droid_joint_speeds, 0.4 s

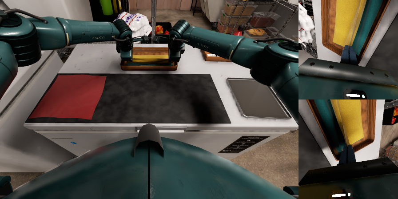R joints 82 17 -90 60 -118 64 140, 686 -114 891, 50 -1 -87, 87 -1 50, 2. L joints 95 12 -116 58 -97 51 144, 688 98 892, 50 -1 -87, -87 0 -50, 2. Torso joints 367. Base. Head 0 52. Camera 104 0 1287, 61 0 -79, 0 -100 0

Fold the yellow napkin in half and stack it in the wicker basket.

[-0.02, -0.01, 0.01, -0.01, 0.09, 0.09, -0.05, 1.00, -0.03, 0.00, 0.03, -0.02, 0.10, 0.08, -0.09, 1.00, 0.000, 0.000, 0.000, 0.000, 0.00, 0.00]
